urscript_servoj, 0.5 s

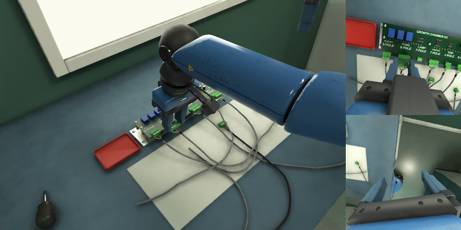R joints -11 39 67 0 -105 160, 645 -104 175, 1 0 -100, 52 -86 0, 94. L joints 16 23 71 1 -81 -6, 603 363 52, 22 5 -97, 18 -98 -1, 30. Torso joints 765. Camera 206 530 459, 69 -29 -67, -46 -88 -9
servoj([-0.1948, 0.6812, 1.1642, 0.0005, -1.8346, 2.7923]) # right
rq_move(0) # right
servoj([0.2822, 0.3969, 1.2374, 0.0166, -1.4101, -0.1010]) # left
rq_move(175) # left
set_torso([0.765])

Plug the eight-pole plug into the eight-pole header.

servoj([-0.1946, 0.6818, 1.1629, 0.0008, -1.8343, 2.7922]) # right
servoj([0.2809, 0.4059, 1.2168, 0.0158, -1.3957, -0.0996]) # left
rq_move(254) # left
